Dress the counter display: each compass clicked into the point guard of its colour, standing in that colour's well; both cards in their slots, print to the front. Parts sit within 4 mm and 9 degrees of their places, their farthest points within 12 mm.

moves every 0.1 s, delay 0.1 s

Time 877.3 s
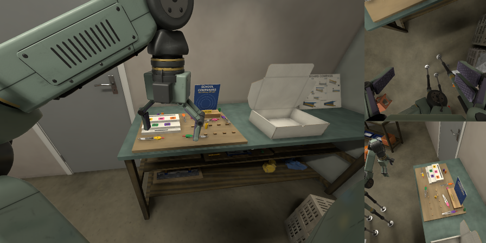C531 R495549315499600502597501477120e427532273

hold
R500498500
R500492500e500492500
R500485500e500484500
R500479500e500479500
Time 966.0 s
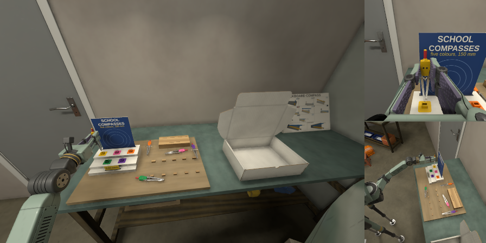C531 R393595369489505599599500511019e416634231

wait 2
R500502500
R499503500
R499504500
R500505500
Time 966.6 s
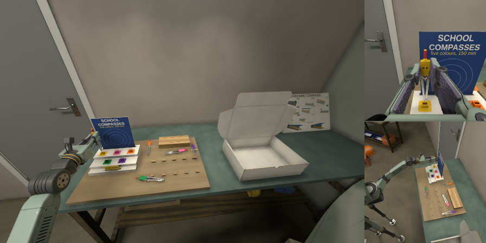C531 R392595369489505599599500511019e416634230

R500506500
R500505500
R500505500
R500505500
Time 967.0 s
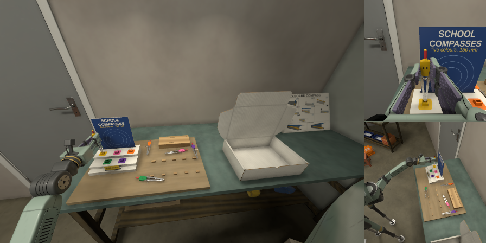C531 R392598369489505599599500511019e417636230

R500505500
R500505500
R500506500
R500506500
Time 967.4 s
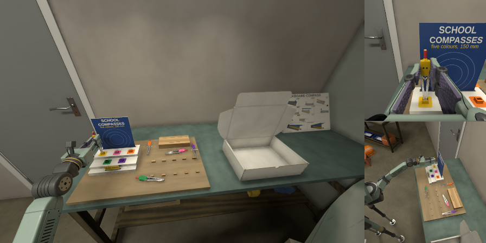C531 R392600369489505599599500511019e418637230

R500506500
R500505500
R500505500
R500505500
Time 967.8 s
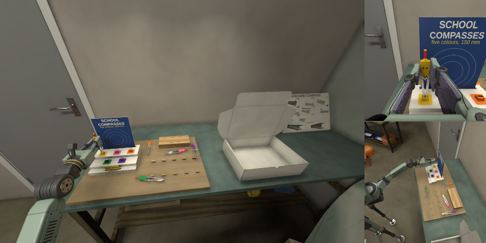C531 R392602369489505599599500511019e419638229

R500506500
R500506500
R500505500
R500507500
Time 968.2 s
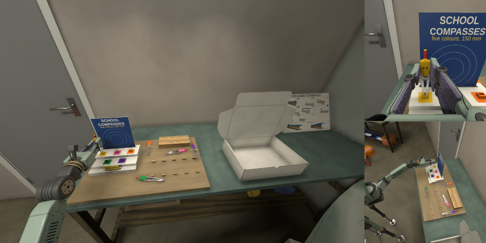C531 R392604369489505599599500511019e420640229

R500509501
R500501501499500500500
hold
hold
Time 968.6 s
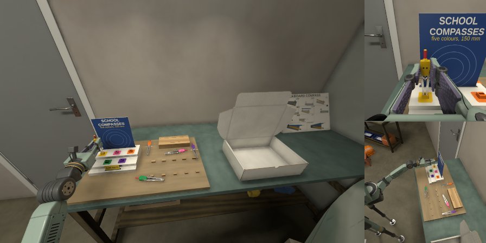C531 R392605369489504599599500511019e420641229

R500501501
hold
hold
hold
